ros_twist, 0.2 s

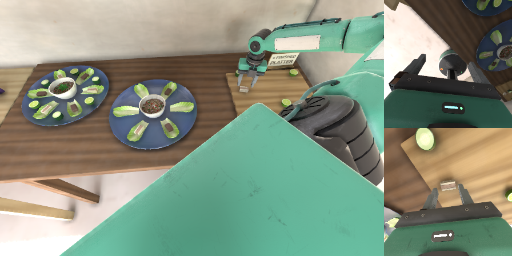R 409 -635 63, 1 0 -100, -75 -66 -1, 52. L 609 202 350, 0 0 -100, 0 -100 0, 110. Head -40 58. Camera 108 -46 643, 40 -34 -85, -64 -77 0

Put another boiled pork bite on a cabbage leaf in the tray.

right_twist: {linear: {x: -0.004, y: 0.002, z: -0.021}, angular: {x: 0.00, y: 0.00, z: 0.00}}
right_gripper: {position: 0.052}
left_twist: {linear: {x: 0.000, y: 0.001, z: 0.000}, angular: {x: 0.00, y: 0.00, z: 0.00}}
left_gripper: {position: 0.110}
head: {pan: 0.00, tilt: 0.00}
